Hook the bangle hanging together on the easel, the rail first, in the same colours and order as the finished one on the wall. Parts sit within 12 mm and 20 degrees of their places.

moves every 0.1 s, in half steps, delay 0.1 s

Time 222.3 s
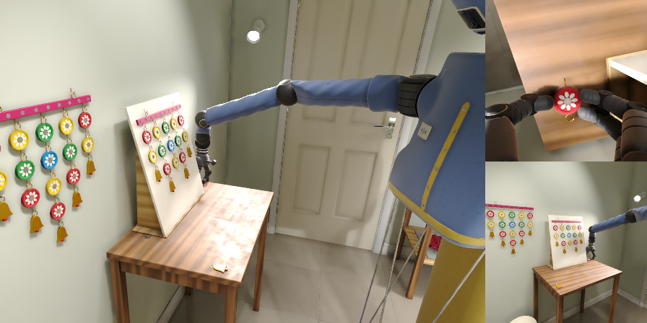C520 R455676638496600494450493414039t500469658i515531660m485531660e557546623

R518472494
R540452483m500490496e533472535
R563436471t500511495e555462555
R583426456e573462565
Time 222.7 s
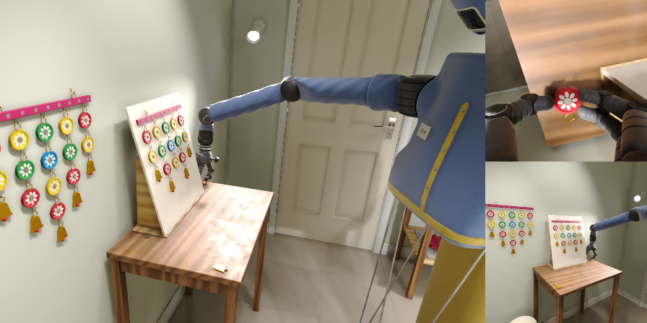C520 R460670637496600494449493414039t500469658i515530661m485530660e563542628

R591416426500496504500t500511496m500491497e587460568
R584420420504496510500t500511496i500492496m500492497
R570428417506494518500t500510496i500493497m500493497
R558440417506496524500
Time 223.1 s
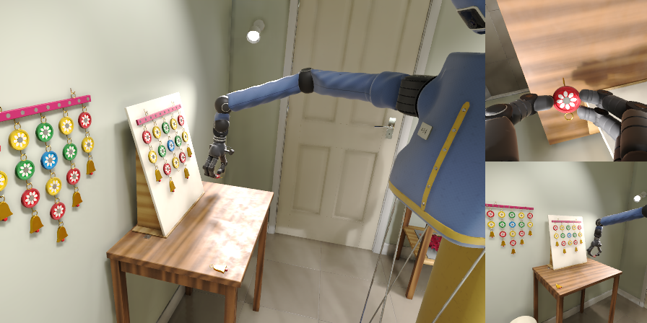C520 R477654622491599495450492414039t500468659i515530660m485530660e582533644

R548440407509496532500t500509496i500494497m500493497
R536438393509494540500m500494497
R520436380511494546500t500508496e552496521
R496442374513496548500
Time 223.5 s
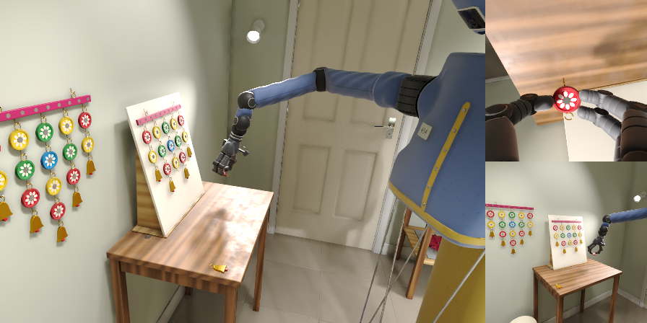C520 R485642602466594502456486411039t500469659i515530660m485530660e601532653

R470450373513496550500
R446464381513496550500
R422474393513496548500e439524473
R408486414511496542500t500509496i500493497m500493497e433524467
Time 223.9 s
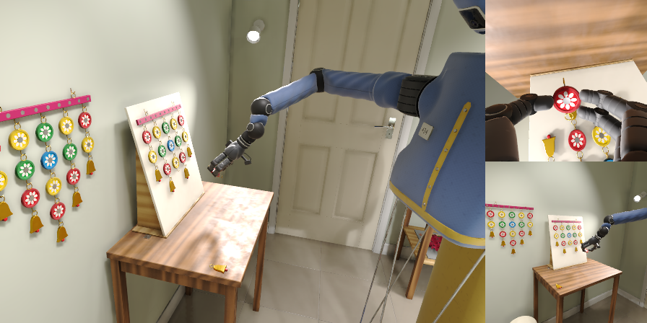C520 R475632577435575510464482408039t500469659i515530660m485530660e598533652

R405496440509496534500e441526467
R411502464507498526500e449522471
R432506485
R452504497500498508500
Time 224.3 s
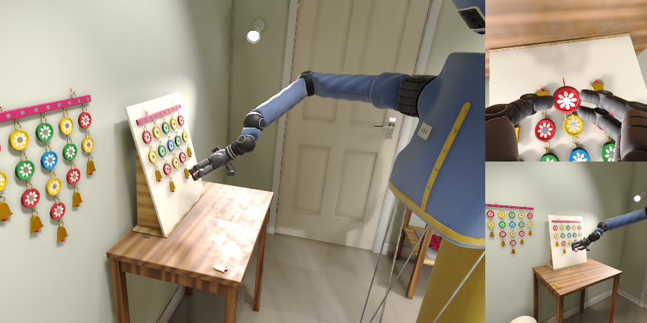C520 R455631566421560514469481407039t500469659i515530660m485530660e584537644

R470502503500498504500
R484502504
R494500500
R498498498
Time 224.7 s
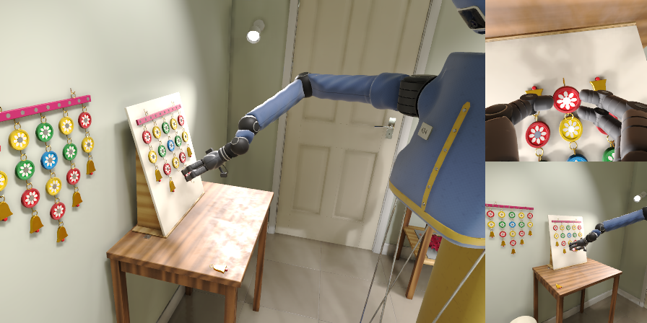C520 R449632566420558513470481407039t500469659i515530660m485530660e580539642

hold
hold
hold
R496500500504504502500
R490502498506508502500
